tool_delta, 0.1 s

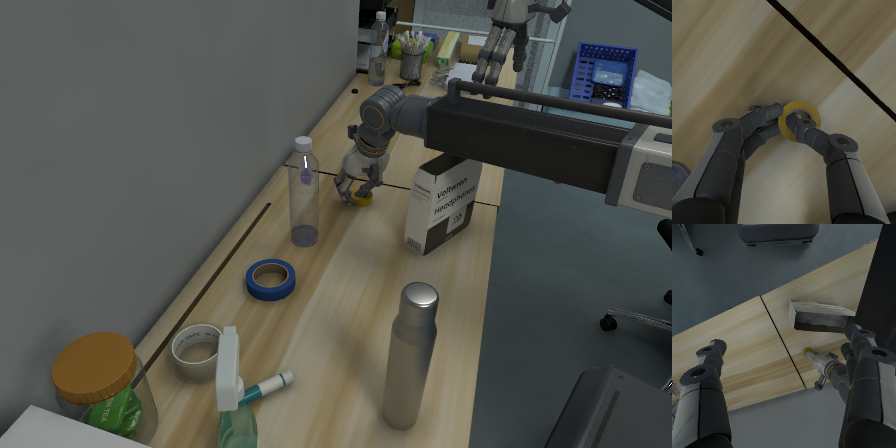R 292 324 867, 0 100 0, -62 0 -78, 126, tips 0 -75 146, 12 74 147, -12 74 147. L 56 607 914, -15 94 31, 93 3 36, 2, tips 0 10 145, 12 -9 147, -12 -9 146. Camera 628, 2 60 80, 100 -3 0

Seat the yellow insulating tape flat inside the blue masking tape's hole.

R500500500500500500500 L502500494500500500498t500491496i500509496m500507497
